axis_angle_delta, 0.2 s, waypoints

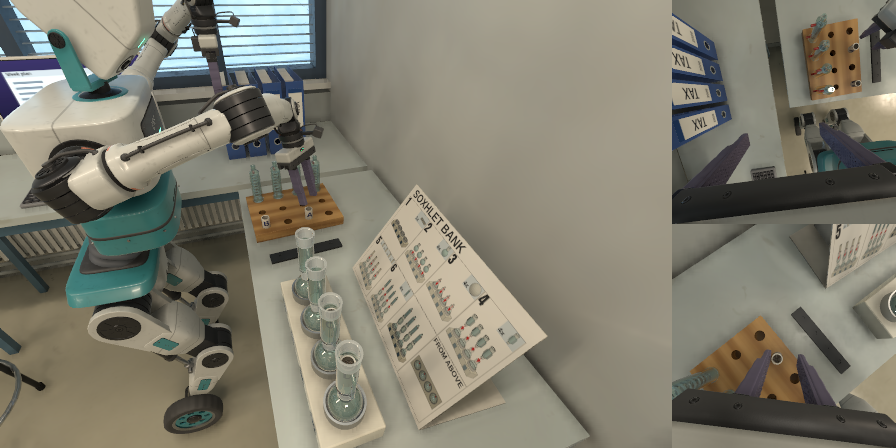R 501 -23 124, 16 -18 -97, -72 -70 1, 48. L 300 300 352, 0 0 -100, 0 -100 0, 128. Base. Camera 322 -805 672, 25 73 -63, 95 -31 2

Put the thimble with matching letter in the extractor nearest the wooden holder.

right position: 0.3 1.2 -1.9; rotation: 0.35 -0.57 0.74 0.6
left position: 0.0 0.0 0.0; rotation: -0.94 0.33 -0.04 0.1
base: 0.0 0.0 0.0
